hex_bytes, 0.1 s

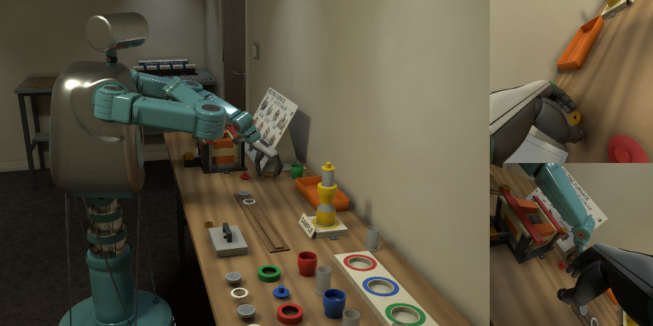R -152 516 1784, 1 100 1, 87 -1 49, 35, tips 15 22 124, 21 72 125, 4 72 125. L 85 682 1861, 0 100 0, -96 0 29, 43, tips 15 -18 125, 21 -75 125, 4 -76 125. Base. Camera 699, 0 32 95, 100 1 0

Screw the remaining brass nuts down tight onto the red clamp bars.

800800800800800800A238008008008008008008008008008008008008008008009218007DA80080081A807800819807800800800
